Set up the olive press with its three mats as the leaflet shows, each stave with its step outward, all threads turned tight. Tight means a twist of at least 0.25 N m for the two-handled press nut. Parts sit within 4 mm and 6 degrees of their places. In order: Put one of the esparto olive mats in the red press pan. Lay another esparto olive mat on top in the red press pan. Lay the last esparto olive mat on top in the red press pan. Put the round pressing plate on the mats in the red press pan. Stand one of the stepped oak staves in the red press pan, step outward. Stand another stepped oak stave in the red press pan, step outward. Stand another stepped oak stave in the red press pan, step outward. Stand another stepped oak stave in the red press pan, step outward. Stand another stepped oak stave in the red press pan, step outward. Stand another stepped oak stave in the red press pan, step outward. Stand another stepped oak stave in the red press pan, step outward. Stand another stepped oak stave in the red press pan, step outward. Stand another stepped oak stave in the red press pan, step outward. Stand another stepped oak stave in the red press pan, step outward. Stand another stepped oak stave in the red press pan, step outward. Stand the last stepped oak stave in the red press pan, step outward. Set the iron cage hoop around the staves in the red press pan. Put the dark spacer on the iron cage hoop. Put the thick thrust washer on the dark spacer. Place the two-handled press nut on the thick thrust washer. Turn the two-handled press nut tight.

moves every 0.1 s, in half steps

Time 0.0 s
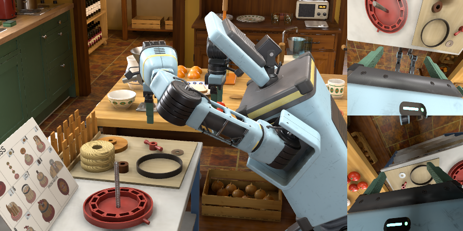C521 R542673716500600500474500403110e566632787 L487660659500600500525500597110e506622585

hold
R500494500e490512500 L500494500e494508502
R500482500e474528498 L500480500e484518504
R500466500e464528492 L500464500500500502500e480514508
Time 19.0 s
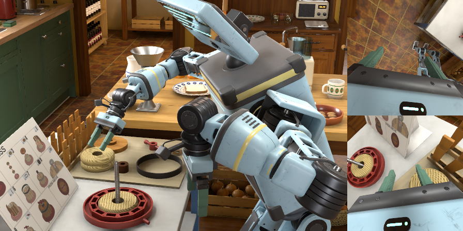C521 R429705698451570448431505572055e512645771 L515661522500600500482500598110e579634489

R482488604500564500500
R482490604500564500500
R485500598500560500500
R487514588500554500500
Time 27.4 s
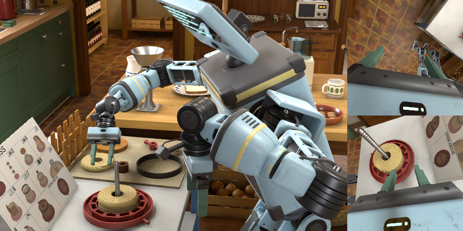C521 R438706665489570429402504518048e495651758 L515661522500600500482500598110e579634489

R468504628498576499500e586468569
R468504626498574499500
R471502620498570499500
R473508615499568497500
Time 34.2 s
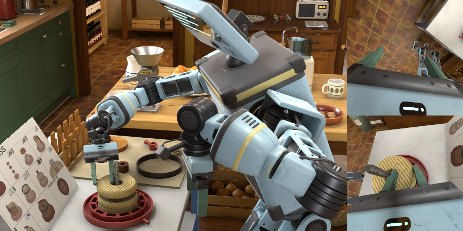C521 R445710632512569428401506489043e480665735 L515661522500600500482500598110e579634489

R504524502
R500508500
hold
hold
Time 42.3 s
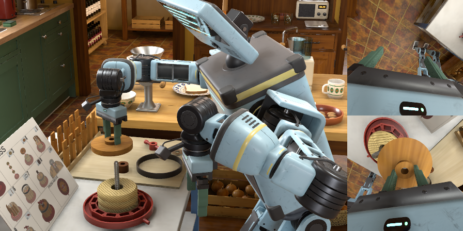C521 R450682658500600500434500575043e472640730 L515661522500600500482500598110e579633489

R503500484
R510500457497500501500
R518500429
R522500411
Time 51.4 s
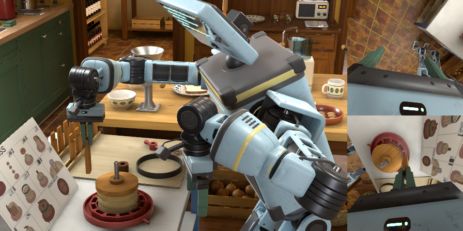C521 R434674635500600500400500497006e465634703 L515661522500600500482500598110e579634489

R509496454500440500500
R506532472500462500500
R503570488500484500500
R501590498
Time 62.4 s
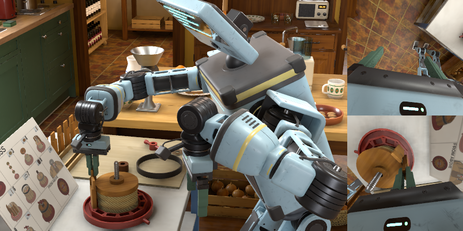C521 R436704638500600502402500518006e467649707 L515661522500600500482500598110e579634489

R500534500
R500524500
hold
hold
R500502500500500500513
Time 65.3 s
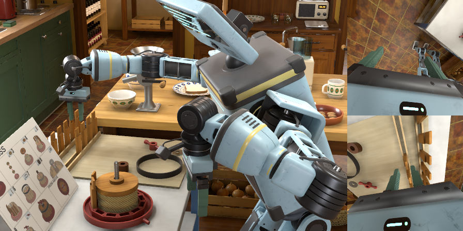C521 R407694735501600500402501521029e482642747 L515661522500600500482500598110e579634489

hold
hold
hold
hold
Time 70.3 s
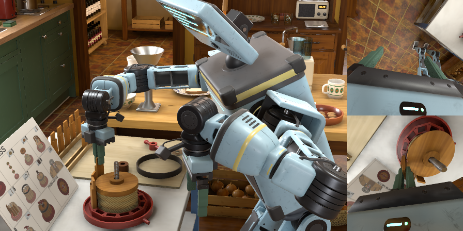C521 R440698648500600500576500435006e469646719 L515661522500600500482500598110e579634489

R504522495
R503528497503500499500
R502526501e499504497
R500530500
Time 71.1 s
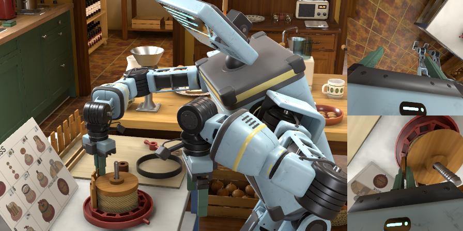C521 R440707648500600501576501435006e469650718 L515661522500600500482500598110e579634489

hold
R500500500500500500513
hold
hold
hold
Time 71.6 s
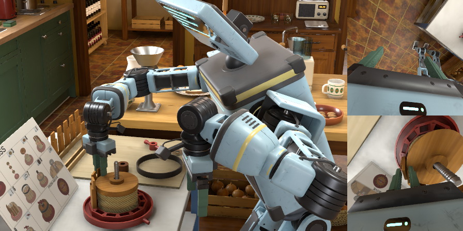C521 R440707648500600501576501435019e469650718 L515661522500600500482500598110e579634489

R500496500
R500474500
R498448504500502500510
R494442524500518500500
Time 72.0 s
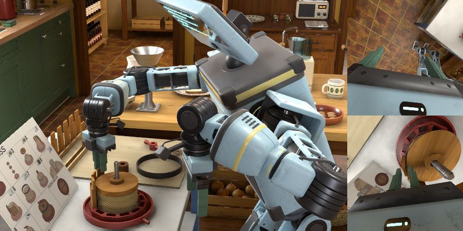C521 R440702648500600501576501434025e469647719 L515661522500600500482500598110e579634489

R487452549500536500500
R476470579500558500500
R468486602498574499500
R465496614498584499500
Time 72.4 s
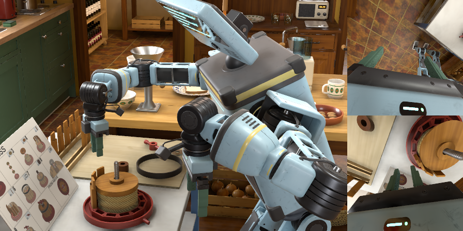C521 R436695664500600501544501410029e473644730 L515661522500600500482500598110e579634489

R465496614500586500500
R466496616501586498500
R466496616500586500500
R464496615500584500500
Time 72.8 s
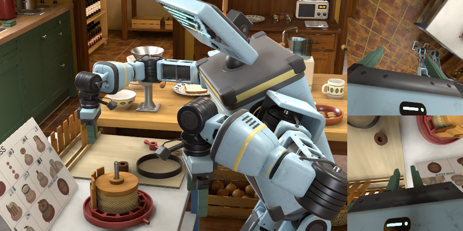C521 R429694688501600500481500402029e481644744 L515661522500600500482500598110e579634489

R464496615500584500500
R464496615500586500500e529488537
R463496617500586500500
R464494615500584500500
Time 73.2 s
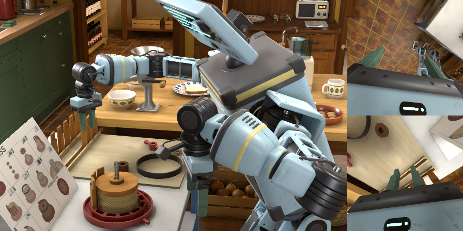C521 R421693713501600499427500432029e487642752 L515661522500600500482500598110e579634489

R466496616502586501500
R464496615502586501500
R466496612500582500500
R469496600500574500500
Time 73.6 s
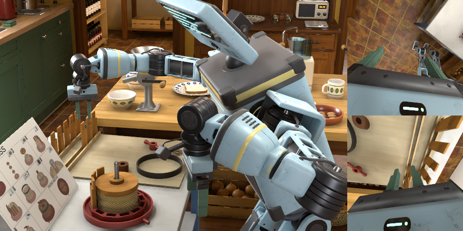C521 R414692738501600499401501489029e489642754 L515661522500600500482500598110e579634489

R475500581502560501500
R483516554502538501500
R490532528502520501500
R496526509
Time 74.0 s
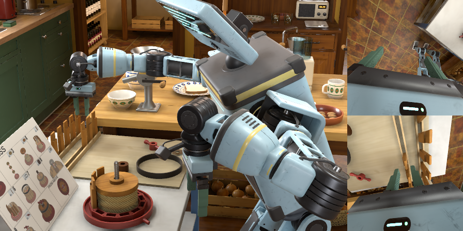C521 R410695751501600499402501521029e487642752 L515661522500600500482500598110e579634489

R497508501
hold
hold
R500520500
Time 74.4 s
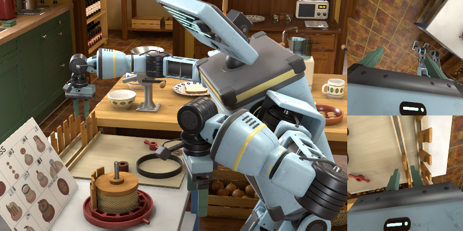C521 R410696751500600500402500521029e487643752 L515661522500600500482500598110e579634489

R500536500
R500542500
R500538500
R500536500
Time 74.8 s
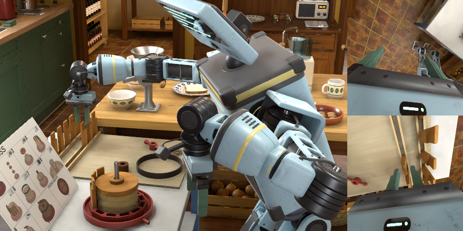C521 R410704751500600500402500521029e487646751 L515661522500600500482500598110e579634489

R500530500
R500518500
hold
hold
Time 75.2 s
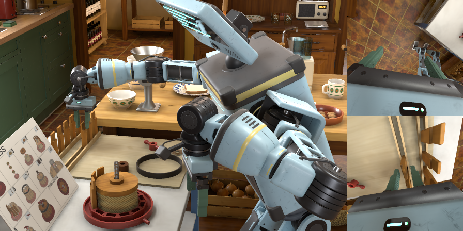C521 R410708751500600500402500521029e486648751 L515661522500600500482500598110e579634489

R501500498500500500470
hold
R500500500
hold
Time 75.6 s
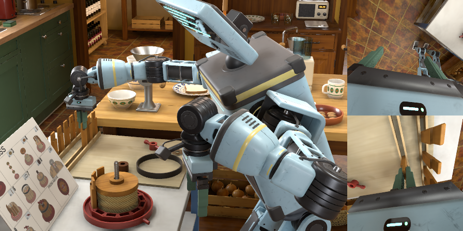C521 R410708751500600500402500521006e487648751 L515661522500600500482500598110e579634489

hold
hold
R500470500
R502444495500498500500
R512436468499480502500
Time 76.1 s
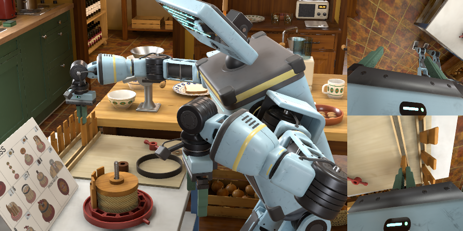C521 R410701750500600500402500519006e487645752 L515661522500600500482500598110e579634489

R526448437500460500500
R538458410500442500500e518484519
R544464390500432500500e511482514
R547468383500428500500
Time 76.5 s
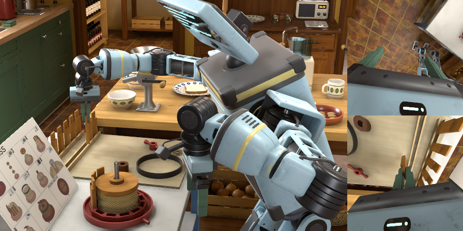C521 R418692730499600500403499476006e490641756 L515661522500600500482500598110e579634489

R548472381499424497500
R547468383499424497500
R548470381499426497500
R548468381500426500500
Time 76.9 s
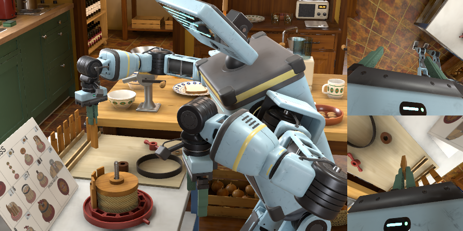C521 R428685705500600500430500428006e488640754 L515661522500600500482500598110e579634489

R546468382500426500500
R545470384500426500500
R547470383498426499500e460486447
R547468383500426500500e459482440
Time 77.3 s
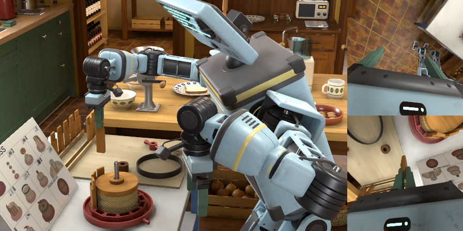C521 R438679680499600500479500402006e481639745 L515661522500600500482500598110e579634489

R547468385500428500500e456484430
R545472389501430498500e460488428
R541480398500434500500e464490427
R529520430500456500500e479508454
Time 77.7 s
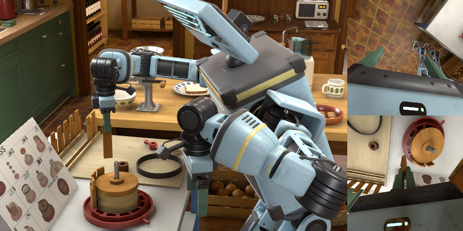C521 R447674657499600500528501404006e472635729 L515661522500600500482500598110e579634489

R515566465498478499500
R505588489498492499500
R501588498
R501574498
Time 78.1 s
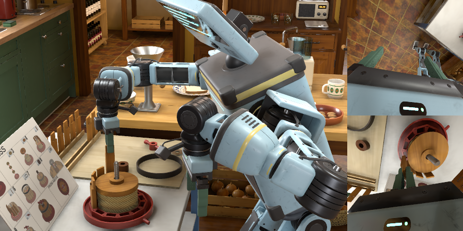C521 R448692655500600500534500406006e471643727 L515661522500600500482500598110e579634489

R502556496
R500530496
hold
R500500500
hold
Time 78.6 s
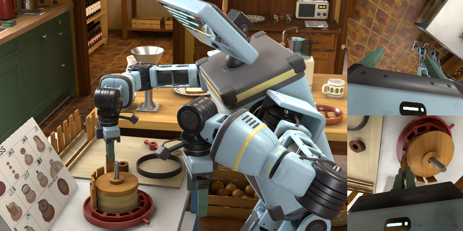C521 R448697654500600500533500406006e472647727 L515661522500600500482500598110e579634489

R500502500
R502512501
R504522500502500501500
R504528500
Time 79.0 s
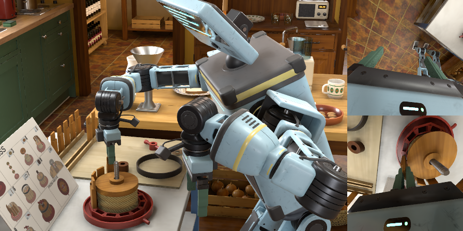C521 R449701654499600501533501406006e472648727 L515661522500600500482500598110e579634489

R501528498
R500530500
R500532500
R500522500
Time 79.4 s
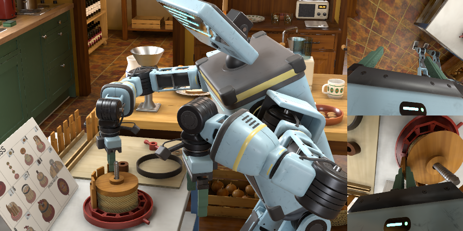C521 R449707654499600501533501406006e472651727 L515661522500600500482500598110e579634489

R500508500
hold
hold
R500502500500500500513
hold
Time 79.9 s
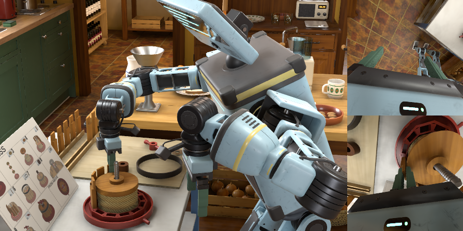C521 R449707654499600501533501406015e472652726 L515661522500600500482500598110e579634489

hold
hold
R500484500
R500456500
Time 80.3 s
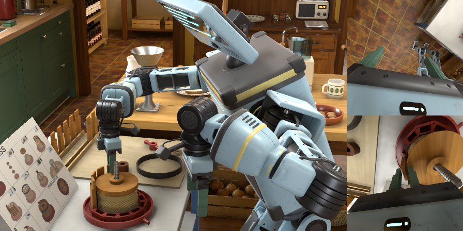C521 R449707654499600501533501406019e472652726 L515661522500600500482500598110e579634489

R495440517500510500510
R485446548500526500500
R473462580500542500500
R467480604498556499500
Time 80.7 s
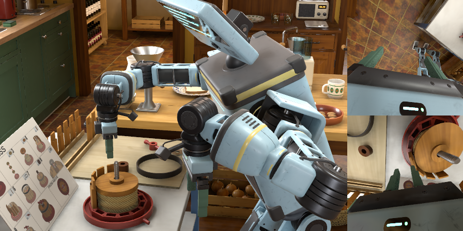C521 R446696663499600501516501401029e475646734 L515661522500600500482500598110e579634489

R462492616498564499500e543486576
R460496620501566498500
R460496620501566498500
R460496620500566500500
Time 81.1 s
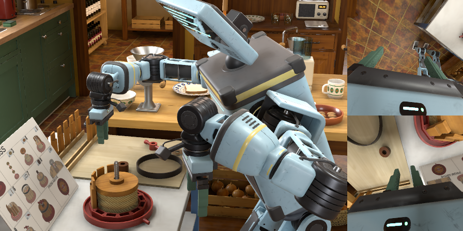C521 R438694689500600500468500405029e484644749 L515661522500600500482500598110e579634489

R462498621500566500500
R461496623500566500500
R461496618500564500500
R460496620500564500500
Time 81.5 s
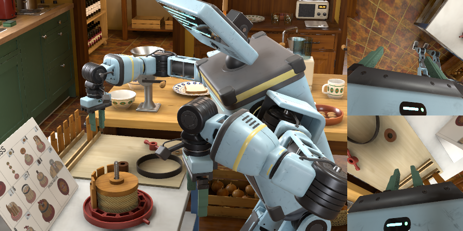C521 R430693715500600500427500432029e493643758 L515661522499600500482500598110e579634489

R460496620502566501500e519488517
R461496623502566501500
R459494622502566501500
R460496620500566500500
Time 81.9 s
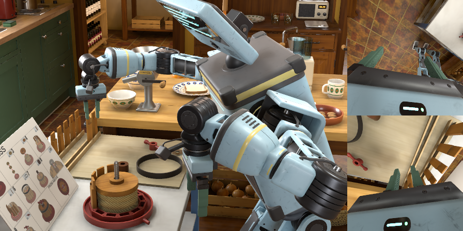C521 R421692741500600500403500474029e495642760 L515661522500600500482500598110e579634489

R462494615500562500500
R463496608502558501500
R471508586502546501500
R482526551502528501500
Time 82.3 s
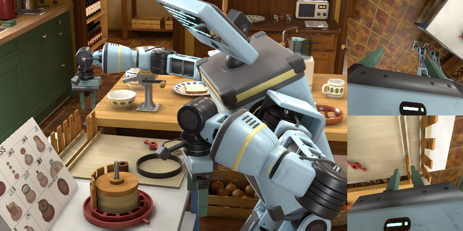C521 R415692763501600499401501516029e490641756 L515661522500600500482500598110e579634489

R490530522502512501500
hold
R498504499
hold
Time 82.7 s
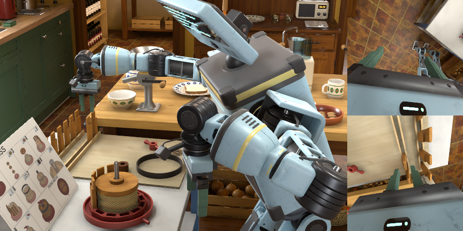C521 R413696766500600499402500522029e489642755 L515661522500600500482500598110e579634489

hold
R500518500
R500536500
R498542499
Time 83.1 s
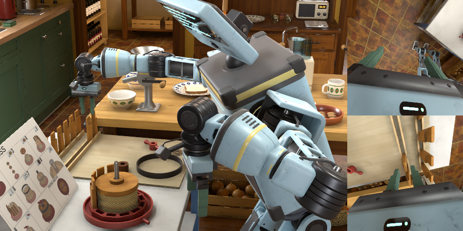C521 R413700766500600500402500522029e489644754 L515661522500600500482500598110e579634489

R499538497
R501534498
R502530501
R499518502
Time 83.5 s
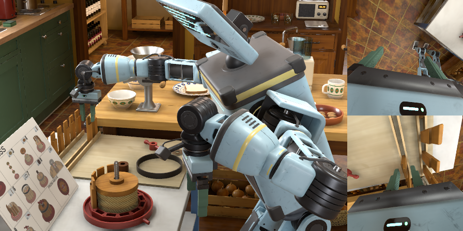C521 R413707766500600500402500521029e489647754 L515661522500600500482500598110e579634489

hold
hold
R500500500500500500470
hold
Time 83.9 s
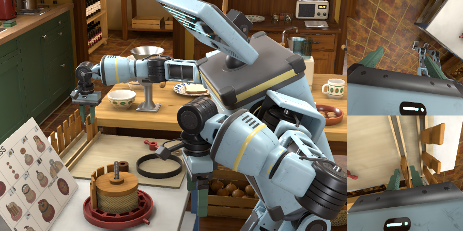C521 R413708766500600500402500521021e489647753 L515661522500600500482500598110e579634489

hold
hold
hold
hold
R500470500
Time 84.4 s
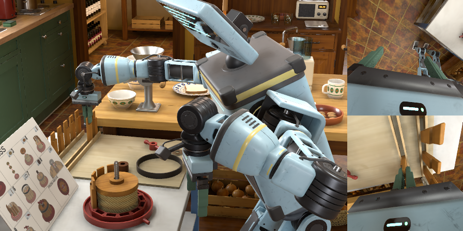C521 R413708766500600500402500521006e489647753 L515661522500600500482500598110e579634489

R502444495500498500500
R514438469499486502500
R528450436500474500500
R540460409500462500500
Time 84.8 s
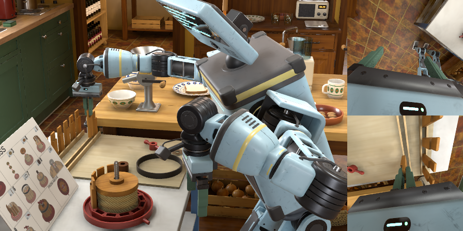C521 R416697759500600500401500512006e493643758 L515661522500600500482500598110e579634489

R546468391500454500500e530486526
R549474384498452499500
R548474381498452499500
R550474382499452497500
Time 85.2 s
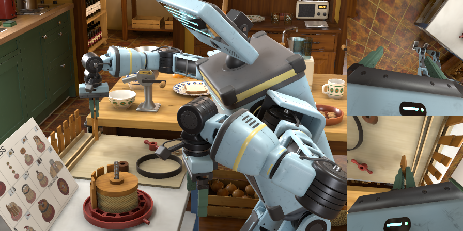C521 R426691736499600500403499478006e498641762 L515661522500600500482500598110e579634489

R550472382499452497500
R548474381498450499500
R548474381500450500500e474492480
R550472382500450500500
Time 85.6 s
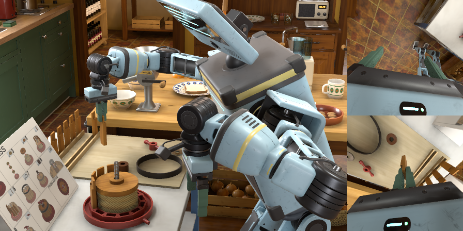C521 R436685711499600500417499445006e495640760 L515661522500600500482500598110e579634489

R550472382499452497500
R547472383499452497500
R547474383500452500500
R549472384500452500500
